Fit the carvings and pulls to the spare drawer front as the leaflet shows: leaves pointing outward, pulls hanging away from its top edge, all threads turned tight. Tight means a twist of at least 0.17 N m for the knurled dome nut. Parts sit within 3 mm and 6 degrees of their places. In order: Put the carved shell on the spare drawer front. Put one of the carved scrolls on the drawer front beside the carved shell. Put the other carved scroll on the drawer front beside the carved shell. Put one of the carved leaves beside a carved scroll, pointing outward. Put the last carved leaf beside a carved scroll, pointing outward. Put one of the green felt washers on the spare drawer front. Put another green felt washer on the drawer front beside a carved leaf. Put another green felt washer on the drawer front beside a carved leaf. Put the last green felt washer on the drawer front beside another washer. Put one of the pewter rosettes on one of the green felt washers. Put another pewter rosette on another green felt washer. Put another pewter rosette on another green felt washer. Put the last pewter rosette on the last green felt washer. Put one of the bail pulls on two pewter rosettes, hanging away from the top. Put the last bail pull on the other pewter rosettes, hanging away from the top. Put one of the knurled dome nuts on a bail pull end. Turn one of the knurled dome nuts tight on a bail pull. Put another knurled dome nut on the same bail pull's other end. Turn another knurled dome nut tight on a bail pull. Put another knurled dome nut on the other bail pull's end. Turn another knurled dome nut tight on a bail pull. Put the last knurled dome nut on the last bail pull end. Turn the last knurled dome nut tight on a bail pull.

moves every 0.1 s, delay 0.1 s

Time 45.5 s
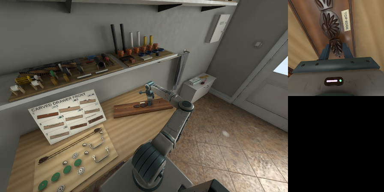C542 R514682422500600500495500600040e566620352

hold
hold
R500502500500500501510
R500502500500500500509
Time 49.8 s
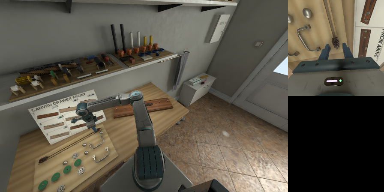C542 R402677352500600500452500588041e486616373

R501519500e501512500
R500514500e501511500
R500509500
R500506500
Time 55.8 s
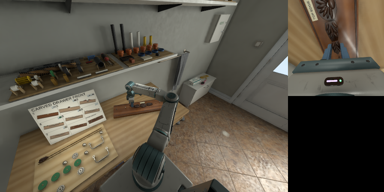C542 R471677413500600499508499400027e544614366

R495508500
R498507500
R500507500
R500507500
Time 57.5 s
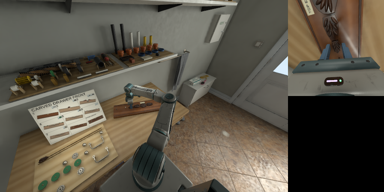C542 R468680413500600500508500400039e542615367

R479475483500489500500e491485503
R467485472500478500500e484492506
R459494465500470500500e479500508
R456497463500467500500e474500509
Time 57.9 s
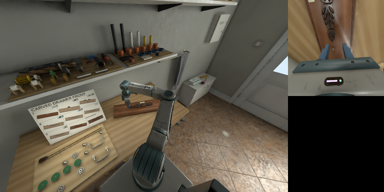C542 R460671406500600500525500403042e539610368

R456500463500466500500e471502509
R456500463500466500500e466501509
R456500463499466500500e465501508
R456500463499465500500e462500507
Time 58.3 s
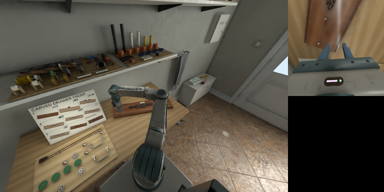C542 R439671389500600500573500432042e523611373

R456500463500465500500e460500505
R456500463500466501500e458502504
R455500463499466501500e456503502
R456500463500466500500e455502500
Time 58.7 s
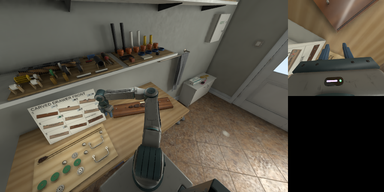C542 R420671373500600500597500477042e505611375

R456501462500466500500e453502497
R455499463500466501500e451500494
R456500463500466501500e451500491
R456499463500466500500e450501488
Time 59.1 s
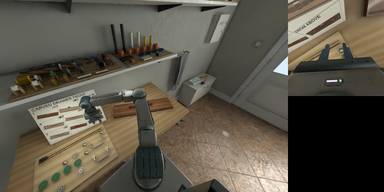C542 R401671357500600500596500527042e484611372

R456499463500466500500e452504486
R456499463500466501500e452503483
R456501463499465501500e454500480
R456501463500465500500e453500476
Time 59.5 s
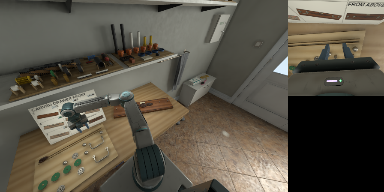C542 R382671341500600500571500571042e463612365

R456499463500466500500e452501472
R456499463500466501500e455501470
R456500463500466501500e458501467
R456500463500465501500e458502463
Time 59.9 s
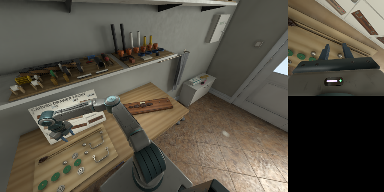C542 R363671326501600500527500596042e443613352

R457500463500466501500e458503459
R458499464500467501500e461501456
R461500467500470501500e467500456
R465502471500474501500e472502457
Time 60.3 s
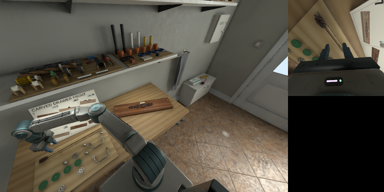C542 R344671310501600500477501597042e426614333

R471505477500480501500
R478508482500488501500
R485510488500494501500
R492511494
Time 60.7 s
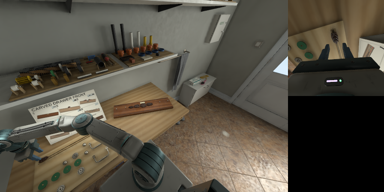C542 R334673302501600500454501589042e419614321

R497508498
hold
R500500500
hold
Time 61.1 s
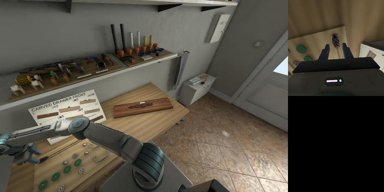C542 R331676300500600500452500588042e417616317

hold
R501510501
R501519501
R501521500
R501515500
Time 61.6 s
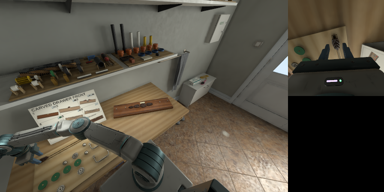C542 R332681300500600500452500588042e417619318

R501509500
R500505500
R500503500
R500501500500500500472
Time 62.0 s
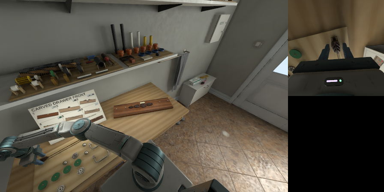C542 R332685300500600500452500588042e417620317

hold
hold
hold
R500498500
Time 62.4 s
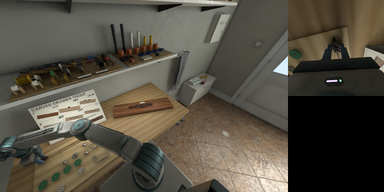C542 R332685300500600500452500588027e417620318

R500491500
R501482501e500495502
R505473503
R511469508
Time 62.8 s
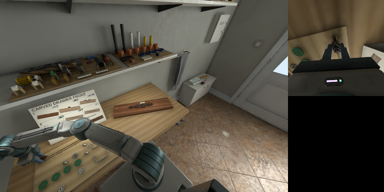C542 R332679300500600500452500588027e418618319

R525475517500501500500
R540486527500502499500e532493552
R550495533500503499500e538499556
R553499535500504499500e544501554
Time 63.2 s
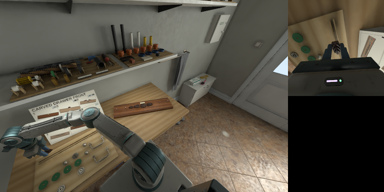C542 R347671310499600500455499589027e430613339

R554500535500504499500e548501550
R554499535499504499500e549497544
R554501535499504499500e550500539
R553501535500503499500e553500535
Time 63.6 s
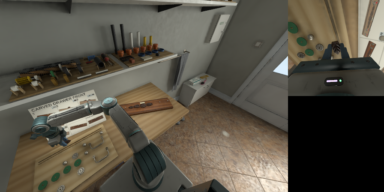C542 R370671325500600500460500592027e451613358

R553499535500503500500e555498531
R554500535499503499500e556502527
R554500536499504499500e558500523
R554501537500504499500e560499519
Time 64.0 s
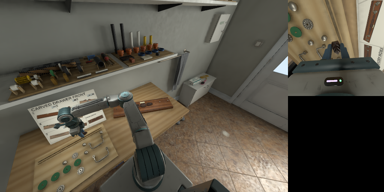C542 R393671340500600500465500594027e475613370

R554501536500504499500e559500514
R553500535500504500500e560501510
R553500535500503500500e561500506
R553499535500503500500e561501502
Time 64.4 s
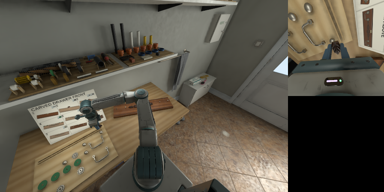C542 R416671355499600500470500595027e502613375

R553500535500504499500e558502497
R553500535500504499500e558501494
R553501535500503499500e556501490
R553499535500503500500e554499487
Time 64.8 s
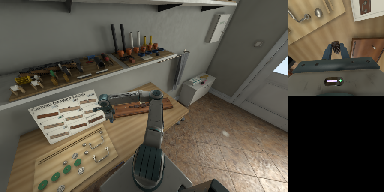C542 R439671370500600500475500597027e526614372

R553501534500504500500e552500484
R553499535500504500500e548498482
R553501535500504499500e544500481
R553499536500504499500e538500481
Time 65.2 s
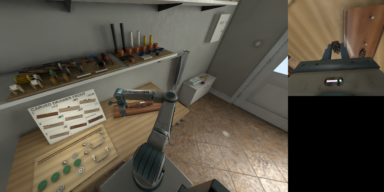C542 R462670384499600500480500598027e547613365

R553500535500503500500e536501480
R553500535501503500500e532501480
R553500535501504499500e527501482
R552500535500504499500e522501484
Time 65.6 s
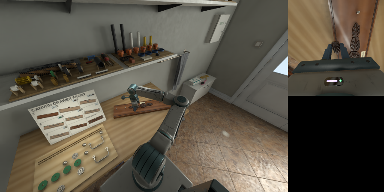C542 R485671399500600500485500599027e561615356

R552500535500504500500e518499486
R552501534500503500500e517500486
R548499532501503500500e511500491
R543500529501503499500e507500494
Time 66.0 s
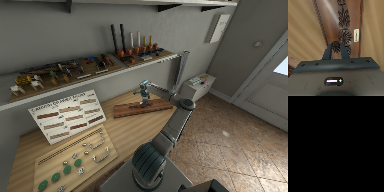C542 R507672414499600499490500600027e568615351

R537502524501503499500
R532503521
R526504517500501500500e501503499
R519507513
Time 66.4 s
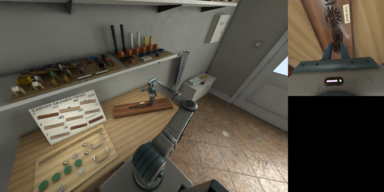C542 R521673423500600500493500600027e569615350

R511508508
R505507504
hold
R500502500
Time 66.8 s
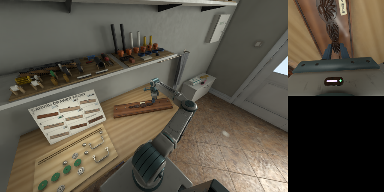C542 R524676425500600500493500600027e569616350

hold
hold
R505502501
R510506501500499500500
R511509501
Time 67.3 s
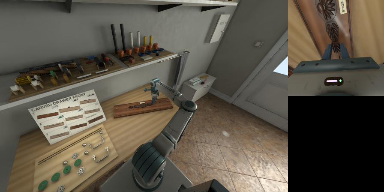C542 R526676425500600500493500600027e569616350

R508509501501499500500
R504508501
R501507500
R500507500e499508501
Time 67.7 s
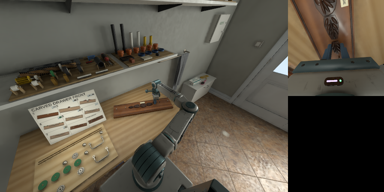C542 R529680426500600500492500600027e570618349

R500506500
R500506500
R500506500
hold
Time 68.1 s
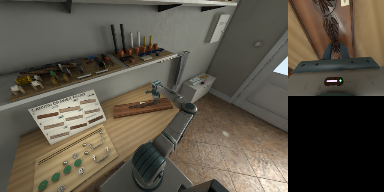C542 R529683426500600501492499600027e570621349

R500502500
hold
hold
R500500500500500500510
hold
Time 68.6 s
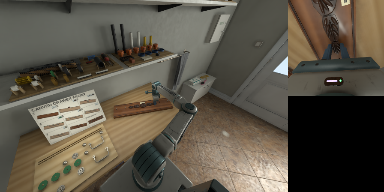C542 R528684426500600500492500600036e570621349

hold
hold
R500495500
R500487500
R497478497500500500517
